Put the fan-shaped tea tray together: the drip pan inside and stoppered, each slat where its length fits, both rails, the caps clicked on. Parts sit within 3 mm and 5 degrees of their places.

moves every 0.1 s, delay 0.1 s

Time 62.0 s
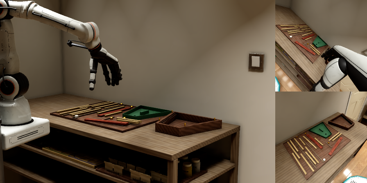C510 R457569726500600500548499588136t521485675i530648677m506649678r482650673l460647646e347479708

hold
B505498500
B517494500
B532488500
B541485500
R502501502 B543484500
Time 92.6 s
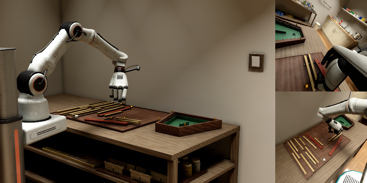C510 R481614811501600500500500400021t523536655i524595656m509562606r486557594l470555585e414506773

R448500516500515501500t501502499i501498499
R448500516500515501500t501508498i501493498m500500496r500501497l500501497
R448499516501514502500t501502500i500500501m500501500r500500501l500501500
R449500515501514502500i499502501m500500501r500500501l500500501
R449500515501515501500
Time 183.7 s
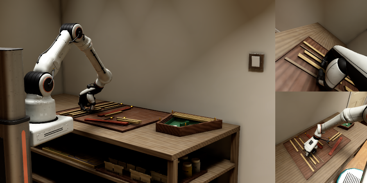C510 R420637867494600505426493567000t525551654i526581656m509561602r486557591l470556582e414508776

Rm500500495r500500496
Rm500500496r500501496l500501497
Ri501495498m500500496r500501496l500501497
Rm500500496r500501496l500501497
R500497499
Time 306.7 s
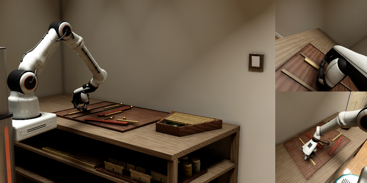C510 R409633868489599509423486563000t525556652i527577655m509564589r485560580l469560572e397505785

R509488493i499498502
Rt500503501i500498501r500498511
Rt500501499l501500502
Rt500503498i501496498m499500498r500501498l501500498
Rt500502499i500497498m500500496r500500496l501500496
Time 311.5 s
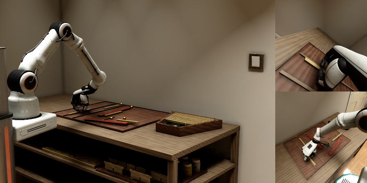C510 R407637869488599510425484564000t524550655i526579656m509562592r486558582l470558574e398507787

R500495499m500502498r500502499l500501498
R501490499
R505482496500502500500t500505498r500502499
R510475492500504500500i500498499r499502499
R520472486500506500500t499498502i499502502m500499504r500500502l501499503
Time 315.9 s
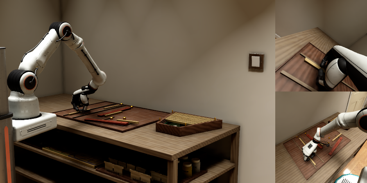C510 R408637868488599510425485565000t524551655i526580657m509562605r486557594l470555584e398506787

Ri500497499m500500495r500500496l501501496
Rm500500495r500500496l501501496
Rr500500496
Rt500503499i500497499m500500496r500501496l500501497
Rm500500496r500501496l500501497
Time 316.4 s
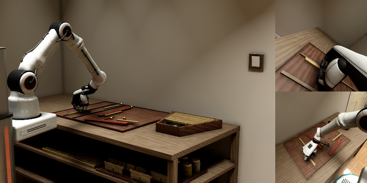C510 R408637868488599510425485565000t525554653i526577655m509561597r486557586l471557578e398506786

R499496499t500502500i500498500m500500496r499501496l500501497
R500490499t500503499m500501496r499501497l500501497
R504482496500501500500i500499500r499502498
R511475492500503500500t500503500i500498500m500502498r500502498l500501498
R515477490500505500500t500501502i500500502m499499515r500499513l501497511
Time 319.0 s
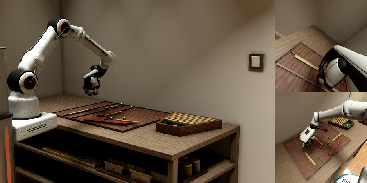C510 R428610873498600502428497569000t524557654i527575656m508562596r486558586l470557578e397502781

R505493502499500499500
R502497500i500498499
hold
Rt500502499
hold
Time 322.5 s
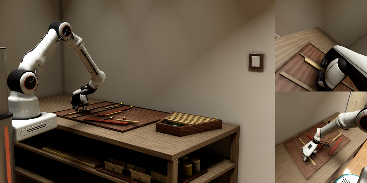C510 R407637869489599510426485565004t524548654i525585656m509561605r486557594l470555584e397506786

Rt500499500i500495500
Rt500498500
Ri500498500
Rt500502499i500499499m499500499
Rt501504499i501498498m500500496r500501496l500501497
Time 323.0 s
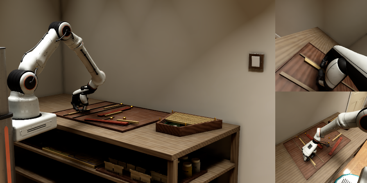C510 R407636869489599510426485565000t524550654i526579657m509561605r486557594l470555584e397506786

Rm500499495r500500496l501500496
Rt501505498i501496498m500500495r500500496l501501496
Rm500500495r500500496l501501496
Rm500500495r500500496
Rm500500496r499501496l500501497
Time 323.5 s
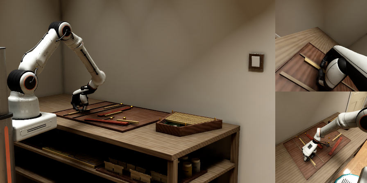C510 R407636869489599510426485565000t524551654i527579656m509561598r486557587l470557579e397506786

R499498499m500500496r499501496l500501497
R499494499m500500496r500501496l500501497
R502486498500501500500t500504498i500497499m500501496r500501496l500501497
R507478495500502500500t500503500i500499500l500501497
R515474489500504500500t500502500i500499500m500502498r499502498
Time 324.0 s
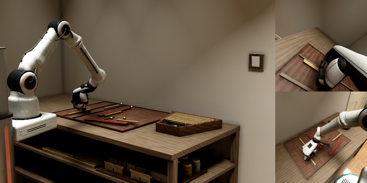C510 R408633868489599510426485566000t525555652i527575654m509562591r486558581l469559574e396504785

R513482490500504501500t500500502i500500502m500500515r500499513l501496511
R505493496t500503502i500499502l501496512
hold
Rt499500500i499500500
Rt500502498i500496498m499500498r500500498l500501499
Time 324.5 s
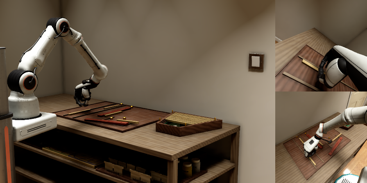C510 R412627866489599511429484569000t525557655i527575657m509562605r486557594l470555584e396501780

Rm500500496r500500496l501501497
Rt501504498i501496498m500499495r500500496l501500496
Rt500503499i500498499m500500495r500500496l500500496
Rm500500496r500501497l500501497
Rr499501497l500501498
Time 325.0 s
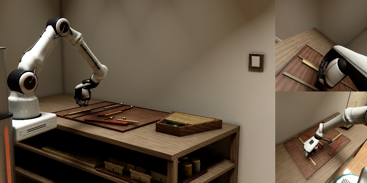C510 R412627866489599511429485569000t524557654i527574657m509562599r486557588l470556580e396501780

Rt500502499
R497502501t500499500i500502500m500500501r500500501l500500501
R494505503500499500500t500494500i499508500m499500503r500500503l500500502
R491509504500497500500t500491501i499512500l500500502
R490511505500497499500t500492500m500500503r500500503l500500502
R492510503t500496500i499505500m500500503r500500503l500500502
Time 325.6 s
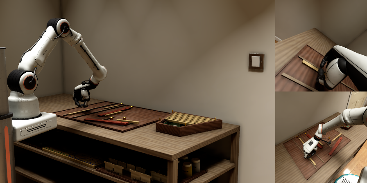C510 R410629867489599510428485567000t524551655i526581657m509562600r486558589l469557580e396502782

R496506500m500500503r500500503l500500502
R499502499m500500503r500500503l501500502
Rr500499502
Rl501499501
hold
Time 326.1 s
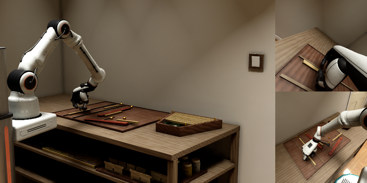C510 R407632868489599510427485567006t524547655i525587657m509562604r486558593l469557583e396503784

Rl500499501
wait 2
R500504499
R500509499500499500500
R499510499
R499506499
R500502499
hold
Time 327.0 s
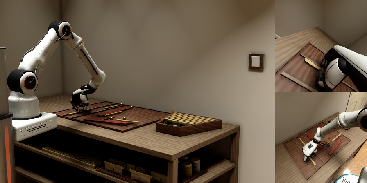C510 R407636868489599510426485566006t524547655i525587657m509562605r486557594l469555585e397505786

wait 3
R499500499t500505500i500496500
hold
Ri501496500
Rt501498500i501495500
Rt500497500
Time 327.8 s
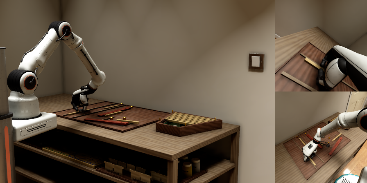C510 R407637868489599510426485566000t524552655i525583657m509562605r486557594l469555585e397505786

Rt500497500i500495500
Rt500501499i500500499
Rt500504498i500499498m500500498r500501497l501500498
Rt501506498i501497498m500500495r500500496l501501496
Rr500500496
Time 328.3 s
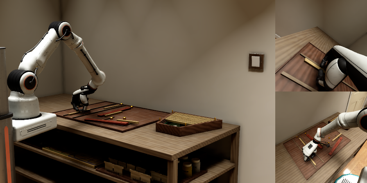C510 R407637868489599510426485566000t524551654i526579656m509562605r486557593l470555584e397505786

Ri501496499m500500495r500500496l501501496
R500500499m500500496r500500496l501501497
R500499499i500495498m500500496r500501496l501501497
R500496499t500505498m500500496r500501496l500501497
R501491498m500500496r500501496l500501497
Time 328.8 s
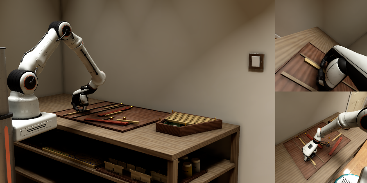C510 R407636868489599510426485566000t525551654i527579656m509562597r486557587l470557578e397505786

R505482496500502500500t500503499i500498499m500500496r499501496l500501497
R510475493500504501500t500502500i500498500m500501496r499501496l500501497
R514477490500504501500t500502502i500499502m499500513r500499511l500497510
R510488493500502500500
Rt500503501
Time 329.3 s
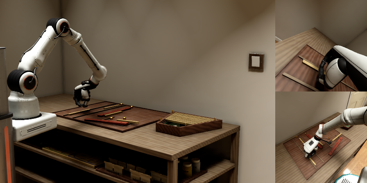C510 R411627865489599511429485569000t525556653i527575656m509562594r486558584l469557576e396501780

Rt500501499i500498499m500501503l501500502
R499499499t500502499i500497499m500500498r500500498l501501498
Rm500500496r500500496l501500496
Rm500500495r500500496l500500496
R500499499m500500496r500500496l500500497
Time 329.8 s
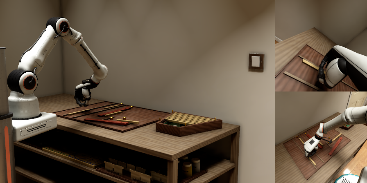C510 R412627865489599511430485569000t525557655i526574657m509561603r486557592l470556583e396500780

Rm500500496r500501497l500501497
hold
R497502501500499500500t500499499i500502499m499500501r499500501l500500501
R494505503500498500500t500494500i500508500m499500503r499500503l501499503
R490509506500496500500t500491501i499511500r500498504l500499506
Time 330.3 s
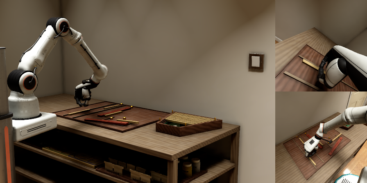C510 R412627865489599510430485569000t525557655i526574657m509562598r486558587l470557579e396500780

R489511507501495500500t500493500m500500503r500500503l501499503
R491510505t500496500m500500503r500500503l500500503
R494506502500498500500m500500503
Rm500500503
hold
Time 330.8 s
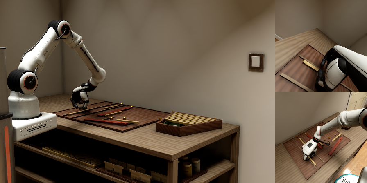C510 R407632868488599510425485564005t524547655i526586657m508562603r486557593l470555585e396504785

hold
hold
hold
R500505499
R500511499
R500511500
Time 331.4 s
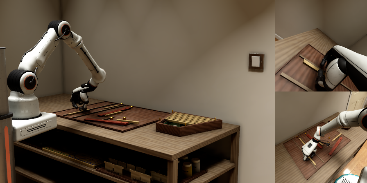C510 R407634868488599510425485564005t524547655i526586657m508561605r486557593l469556585e396504785

R499506500
R499502499
hold
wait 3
Rt500505500i500494500
hold
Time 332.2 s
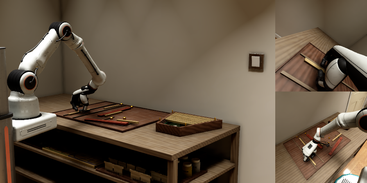C510 R407637868488599510425485564005t524547655i526586657m508561605r486557593l469556585e397506787

Rt500505500i500494500
Rt500503500i501494499
Rt500498500i500498499
Rt500501498i500496497m500501499r500500499l501500498
Rt501504497i501495497m501500495r500500496l501500496
hold
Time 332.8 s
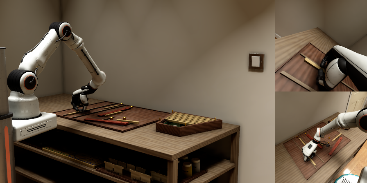C510 R407637868488599510425485564000t524551655i526580657m508561605r486557593l469556585e397506787

Ri501495498m500500495r500500496l501501496
Rt500505498m500500496r500500496l501501496
R500500499500500499500m500500496r500501496
Ri500498500m500500496r500501496l500501497
Rt500503499m500500496r500501496l500501497
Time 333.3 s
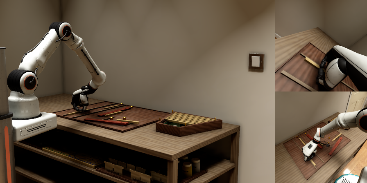C510 R407637868489599510425485564000t525553653i527575655m509562597r486557587l470557579e397506786

R499497500t500504499m500500496r500501496l500501497
R499493500i500499500m500501496l500501497
R502486498500501500500t500504499i500498500r499502498l500501497
R507478495500502500500i500499500m500502498l500501498
R515474489500504500500t500503499i500498499r499502499
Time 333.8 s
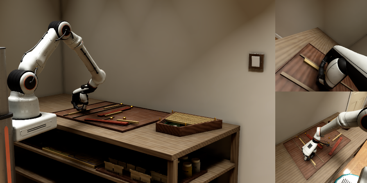C510 R407635868489599510425485564000t525556653i527574655m509562591r486558581l469558574e396504785

R513482490500504500500i500497499r500502499
Rt500503499
Rr500501499
R500500500500500500500m500500499
R500499499t500501500i500499500m500500501r500500501l501500501
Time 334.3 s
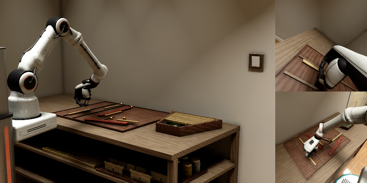C510 R412627865490599510428485568000t524556654i527573655m509564589r486561580l469559572e396500780

Rm500499504r500499503l501499503
Rm500499505r500498504l501498504
Rm500499505r500499503
Rr500499502l501499502
Rm499500502
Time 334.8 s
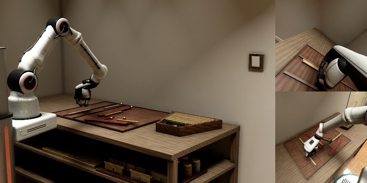C510 R412627865490599511428485568000t524556654i527574656m510563594r486559584l469557576e396500780

Rr500500501
R499500500i500499500m500500501l500500501
R497502501500499500500t500499500i500503500m500500503r500499503l500500502
R494504502t500495500i499508500m500500507r500498506l500500504
R491509504500498500500t500492500i499511500m500500507r500499507l500500504
R489511505500497500500m500500507r500498504l500500504
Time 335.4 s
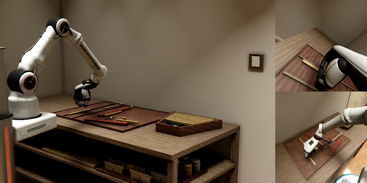C510 R411628866490599510428485567000t524554654i526577656m509562599r486558588l469557579e396501781

R491509504m500500503r500500503
R496505502m500500502
R499502500l501499501
hold
Rl501499501
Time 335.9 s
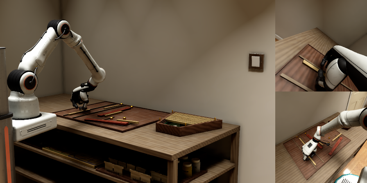C510 R407632868489599510426486566005t524547654i526586656m509562605r486557594l469556583e396503784

hold
hold
R499504499500499500500
R499510499
R499510499
R500506499
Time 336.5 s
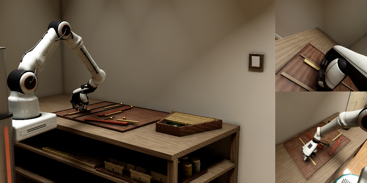C510 R407635868489599509425486565005t524547654i526586656m509562605r486557594l470555584e397505785

hold
R500500499
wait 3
Rt500505500i500495500
hold
R500500499i500495500
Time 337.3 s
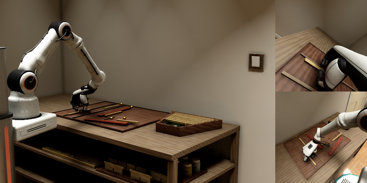C510 R407637868489599510425486565005t524547654i526586656m509562605r486557594l470555584e397506786

Rt500503500i500495500
Ri501495500
Rt500499499i500499499
Rt501502498i501497498m500500497r499500497l500500498
R500500499500500501500m500499495r500500496l500500496
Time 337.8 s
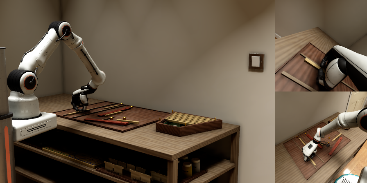C510 R407636868489599510425485565000t524552655i526580658m509562605r486557594l470555584e397506786

Rt500504499i500496499r500500496
Ri500497499m500500495r500500496l501501496
Rm500500495r500500496l501501497
Rr500501496l501501497
Rm500501497l500501498
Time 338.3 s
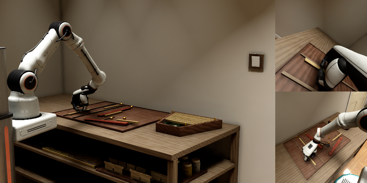C510 R407636868488599510426485565000t524551655i526579657m509562598r486557588l470556579e397506786

Rm500501497r499501498l500501498
Rr499502498
hold
hold
R500496499
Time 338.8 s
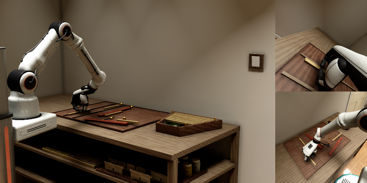C510 R407636868488599510426485565000t524551655i526579657m510562594r486559584l469558576e397506786

R501490499
R505482496500501500500t501503499i501497499
R511475492500503500500t500502499i500497499m500501499r500501498l500500499
R520473486500506500500t500500501i500500501m499500512r500498510l501498509
R516482489500505500500t500502502i500498502
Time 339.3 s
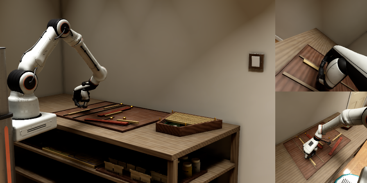C510 R410630866489599510427485567000t525556653i527576655m510563593r486559584l469558576e396502782

R507493495t500503501i500498501
Rt500504500l500500502
R499499499500500500500t500502499i500497498m500500501r500500499l500500499
Rm500500496r500501496l500500497
R500499499r500500496l501500496
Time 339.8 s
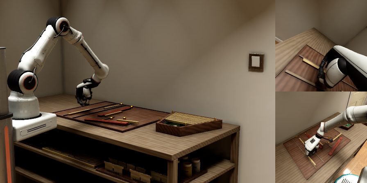C510 R414625863489599511430485570000t525557655i526575657m509562605r486557593l470556584e396500779

Rm500500495r500500496l501501496
Rt500502499m500500496r500501496l501501497
Rr500501498
R497501501t500501499i500499499
R494504503500498500500t500496500i500504500m499500503r500500503l500499502
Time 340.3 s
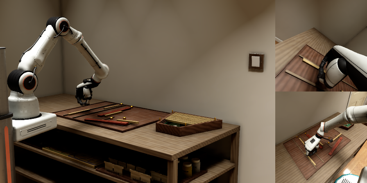C510 R414625863489599511430485570000t524557654i526575657m509562598r486558587l470557579e396500779

R489509506500496500500t500492500i499509500m499499505r500498504l500498504
R485514509500495499500t500491501i499510500m499499505r500498504l500499505
R485515509500496499500t500494500m500500503r500500503l500500503
R489510506m500501503r500501502
R495505502501499500500
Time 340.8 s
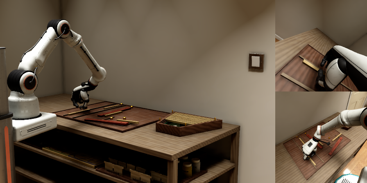C510 R408632868489599509425486565004t524548654i526585657m508561604r486557593l469555584e396503784

R498501500
hold
R500499499500500500500
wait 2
R499504499
R499509499
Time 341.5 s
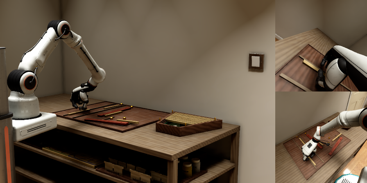C510 R407633868489599510425485565005t524547654i526586657m508562606r486557593l469555584e396504785

R499510499
R500506499
R500502499500500500500
hold
hold
hold
